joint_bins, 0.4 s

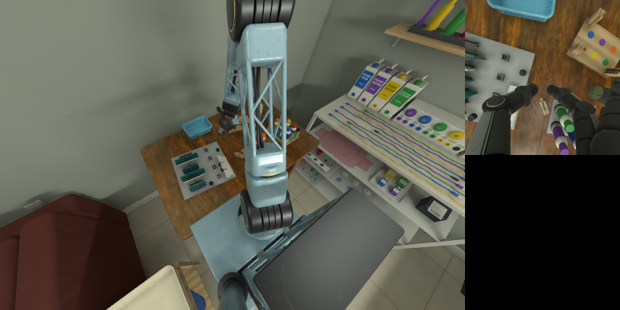R joints 24 29 1 127 30 9 32, 611 -201 196, 29 -2 -96, 11 -99 6, 16, tips 0 -21 175, 30 124 157, 0 19 178, -30 124 157. Torso joints 568. Camera -1 163 948, 47 -32 -82, -56 -83 0

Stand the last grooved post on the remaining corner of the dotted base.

96 136 92 119 103 156 138 60 128 122 128 128 128 128 128 133 128 128 128 128 128
